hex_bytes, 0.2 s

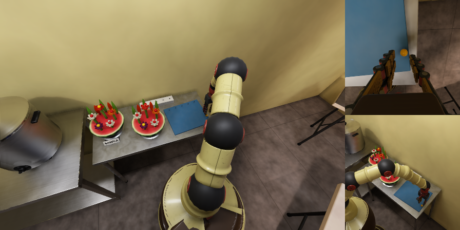R 282 901 706, -1 100 0, 95 1 30, 34. Camera 983, 0 81 59, 100 0 0

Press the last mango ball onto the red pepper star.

7F283B8A4800800800BE2
